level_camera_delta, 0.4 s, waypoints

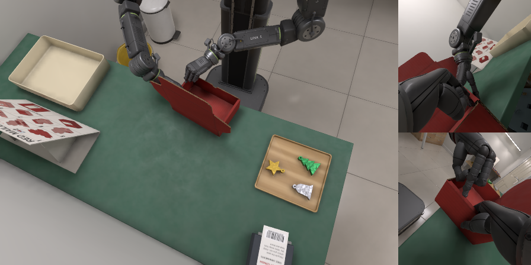R -175 838 489, 0 100 0, 92 0 -40, 3, tips 13 49 101, 18 66 105, 3 64 104, -11 62 102, -23 69 92. L -121 789 523, -47 82 -32, 67 57 47, 0, tips 18 -37 68, 14 -44 106, 5 -36 62, -8 -34 55, -19 -32 50. Base. Camera 869, -9 93 35, 100 9 0

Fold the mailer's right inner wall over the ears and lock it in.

R501498500500499500497t502528479i499476494m500488497r501496499l500501500 L500514497501499498500t500500501i501506498m500500500r500500500l500500500 B500500500
